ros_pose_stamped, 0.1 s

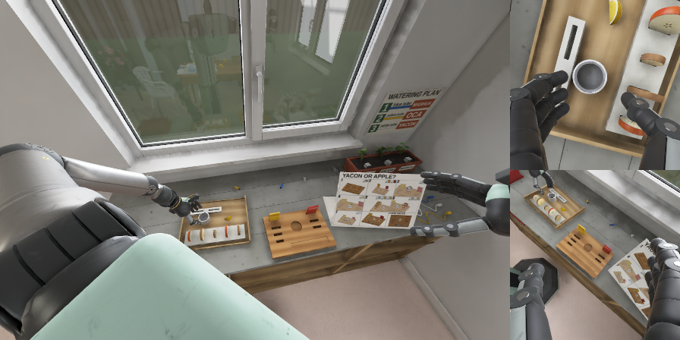R 514 -184 1295, 21 72 -66, 98 -10 19, 126, tips 0 -75 145, 23 74 147, 0 74 147, -23 74 147. L 336 519 857, 29 -24 -93, -62 -78 1, 65, tips 0 42 145, 23 -41 147, 0 -41 146, -23 -40 147. Base. Head 31 46. Camera 122 43 1636, 59 36 -72, 52 -85 0
right_pose: {position: {x: 0.5139, y: -0.1842, z: 1.2953}, orientation: {x: -0.650, y: -0.639, z: -0.358, w: 0.202}}
right_gripper: {position: 0.1261}
right_thumb: {thumb_x: 0.0000, thumb_y: -0.0753, thumb_z: 0.1451}
right_index: {index_x: 0.0230, index_y: 0.0736, index_z: 0.1467}
right_middle: {middle_x: 0.0000, middle_y: 0.0736, middle_z: 0.1467}
right_ring: {ring_x: -0.0230, ring_y: 0.0736, ring_z: 0.1467}
left_pose: {position: {x: 0.3363, y: 0.5190, z: 0.8566}, orientation: {x: 0.928, y: -0.323, z: 0.177, w: 0.065}}
left_gripper: {position: 0.0653}
left_thumb: {thumb_x: 0.0000, thumb_y: 0.0424, thumb_z: 0.1448}
left_index: {index_x: 0.0230, index_y: -0.0407, index_z: 0.1467}
left_middle: {middle_x: 0.0000, middle_y: -0.0406, middle_z: 0.1464}
left_ring: {ring_x: -0.0230, ring_y: -0.0404, ring_z: 0.1467}
base: {forward: 0.0000, left: 0.0000, turn_left: 0.000}
head: {pan: 0.548, tilt: 0.804}

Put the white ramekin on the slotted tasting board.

right_pose: {position: {x: 0.5139, y: -0.1846, z: 1.2952}, orientation: {x: -0.650, y: -0.639, z: -0.358, w: 0.203}}
left_pose: {position: {x: 0.3452, y: 0.5152, z: 0.8617}, orientation: {x: 0.944, y: -0.271, z: 0.182, w: 0.053}}
left_gripper: {position: 0.0656}
left_thumb: {thumb_x: 0.0000, thumb_y: 0.0428, thumb_z: 0.1449}
left_index: {index_x: 0.0230, index_y: -0.0411, index_z: 0.1467}
left_middle: {middle_x: 0.0000, middle_y: -0.0410, middle_z: 0.1464}
left_ring: {ring_x: -0.0230, ring_y: -0.0408, ring_z: 0.1467}
base: {forward: 0.0000, left: 0.0002, turn_left: 0.000}
